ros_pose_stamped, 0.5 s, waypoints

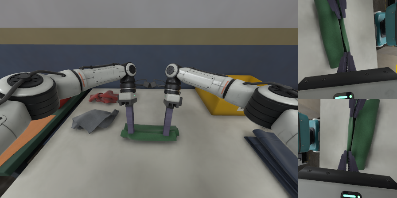R 465 -73 54, -52 13 -85, 85 -6 -52, 7. L 475 78 53, -52 -6 -85, -85 6 52, 3. Base. Head 0 36. Camera 158 0 449, 81 0 -58, 0 -100 0
right_pose: {position: {x: 0.4649, y: -0.0734, z: 0.0538}, orientation: {x: -0.710, y: -0.648, z: 0.154, w: 0.229}}
right_gripper: {position: 0.0068}
left_pose: {position: {x: 0.4753, y: 0.0779, z: 0.0535}, orientation: {x: 0.666, y: -0.695, z: -0.166, w: 0.216}}
left_gripper: {position: 0.0033}
base: {forward: 0.0000, left: 0.0000, turn_left: 0.000}
head: {pan: 0.001, tilt: 0.621}

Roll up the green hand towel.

right_pose: {position: {x: 0.4676, y: -0.0738, z: 0.0568}, orientation: {x: -0.713, y: -0.650, z: 0.148, w: 0.219}}
right_gripper: {position: 0.0258}
left_pose: {position: {x: 0.4780, y: 0.0782, z: 0.0573}, orientation: {x: 0.667, y: -0.697, z: -0.160, w: 0.209}}
left_gripper: {position: 0.0258}
base: {forward: 0.0001, left: 0.0000, turn_left: 0.000}
head: {pan: 0.000, tilt: 0.621}
